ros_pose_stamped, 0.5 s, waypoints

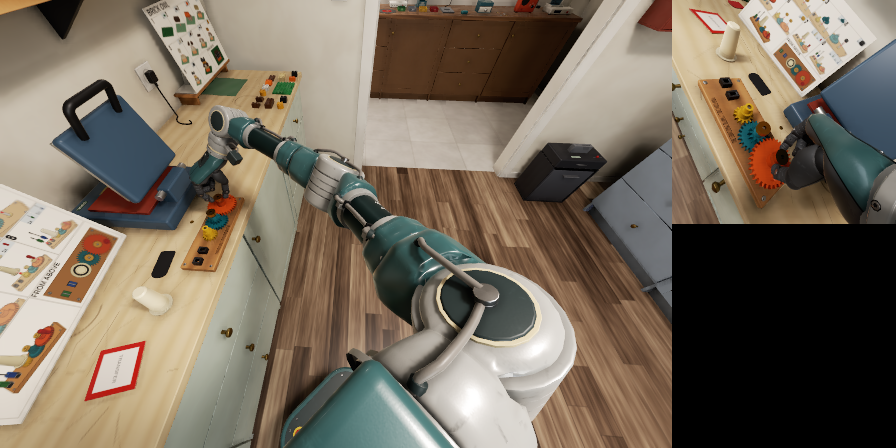R 698 -111 70, 1 1 -100, 26 97 1, 11, tips 15 28 125, 15 65 125, 7 43 74, -10 40 66, -21 39 60. Base. Camera 111 -52 573, 45 -40 -80, -66 -75 0
pose: {position: {x: 0.6978, y: -0.1110, z: 0.0696}, orientation: {x: 0.131, y: 0.991, z: 0.004, w: 0.005}}
gripper: {position: 0.0112}
thumb: {thumb_x: 0.0151, thumb_y: 0.0282, thumb_z: 0.1247}
index: {index_x: 0.0151, index_y: 0.0654, index_z: 0.1253}
middle: {middle_x: 0.0065, middle_y: 0.0433, middle_z: 0.0743}
ring: {ring_x: -0.0100, ring_y: 0.0400, ring_z: 0.0658}
little: {little_x: -0.0214, little_y: 0.0387, little_z: 0.0598}
base: {forward: 0.0000, left: 0.0000, turn_left: 0.000}

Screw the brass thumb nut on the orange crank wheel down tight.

pose: {position: {x: 0.6975, y: -0.1121, z: 0.0695}, orientation: {x: 0.507, y: 0.862, z: 0.003, w: 0.002}}
gripper: {position: 0.0000}
thumb: {thumb_x: 0.0168, thumb_y: 0.0477, thumb_z: 0.1185}
index: {index_x: 0.0187, index_y: 0.0459, index_z: 0.1183}
middle: {middle_x: 0.0066, middle_y: 0.0435, middle_z: 0.0702}
ring: {ring_x: -0.0100, ring_y: 0.0400, ring_z: 0.0628}
little: {little_x: -0.0204, little_y: 0.0397, little_z: 0.0557}
